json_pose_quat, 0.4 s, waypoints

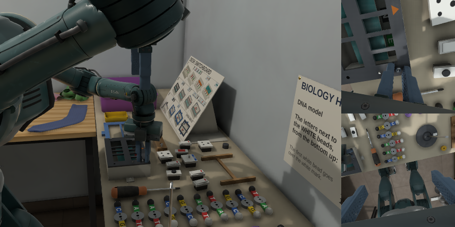R 349 -50 389, 0 0 -100, 0 -100 0, 110. L 396 184 64, 0 0 -100, 91 -41 0, 15. Base. Camera 244 -726 562, 24 91 -35, 97 -24 4
{"right": {"position": [0.349, -0.050, 0.389], "rotation": [0.000, -1.000, 0.000, 0.000], "gripper": 0.110}, "left": {"position": [0.396, 0.184, 0.064], "rotation": [0.000, 0.838, 0.545, -0.001], "gripper": 0.015}, "base": [0.000, 0.000, 0.000]}

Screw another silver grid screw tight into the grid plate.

{"left": {"rotation": [0.001, 0.627, 0.779, -0.001]}}
